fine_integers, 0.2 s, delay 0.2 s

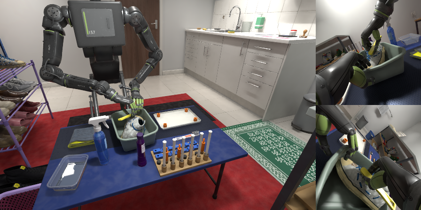R 360 92 131, 27 14 -95, 14 97 19, 13, tips 22 37 122, 15 67 126, 4 62 125, -12 56 120, -27 59 109. L 249 130 95, 52 -24 -82, -85 -11 -51, 37, tips 15 -21 124, 21 -73 125, 4 -73 125, -12 -73 121, -27 -82 109. Base. Camera 1190 -15 631, -84 28 -47, 32 95 0
35965,9156,13099,2322,28619,2427,1260,2243,3728,12246,1462,6728,12550,393,6248,12459,-1231,5636,12045,-2705,5890,10883,24867,12993,9492,-20377,19553,-8442,3709,1531,-2113,12388,2113,-7304,12488,399,-7340,12546,-1224,-7325,12117,-2730,-8168,10920,0,0,0

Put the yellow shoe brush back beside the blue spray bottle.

35151,8724,15457,2328,28643,2397,0,1461,7231,10245,2020,3727,11356,507,5050,11961,-1148,5348,11953,-2701,5877,10880,24893,12976,9499,-20377,19554,-8449,3737,1540,-2091,12391,2112,-7279,12484,401,-7331,12549,-1227,-7313,12121,-2719,-7536,10904,4,-3,1
